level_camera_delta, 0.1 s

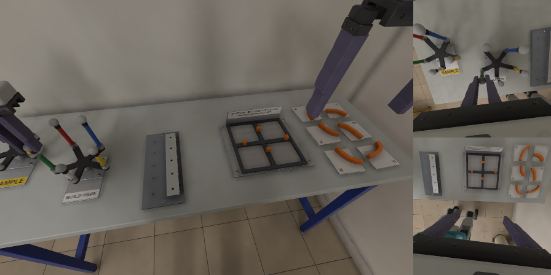R 237 181 226, 0 100 0, 100 0 6, 128. L -442 356 283, 0 100 0, 99 0 15, 21. Base. Camera 515, 0 75 66, 100 0 0

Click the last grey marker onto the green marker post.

R500500500 L500510500500500500479 B500500500
